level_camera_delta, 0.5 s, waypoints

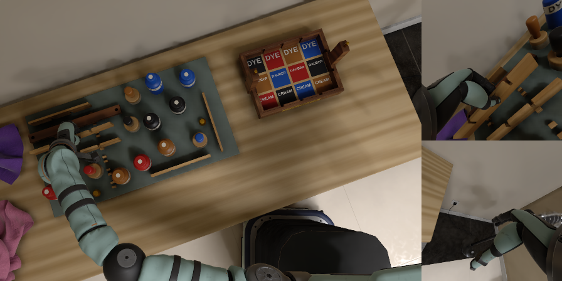R 761 925 93, 0 100 0, 31 0 95, 81, tips 13 -10 103, 18 89 104, 3 90 105. L -376 1098 149, 0 100 1, 32 1 -95, 2, tips 12 -32 104, 17 -46 105, 3 -46 105. Base. Camera 1978, 0 99 12, 100 0 0

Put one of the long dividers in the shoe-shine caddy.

R500500500 L512408508500500500498t501490497i500507497m500504498 B500500500
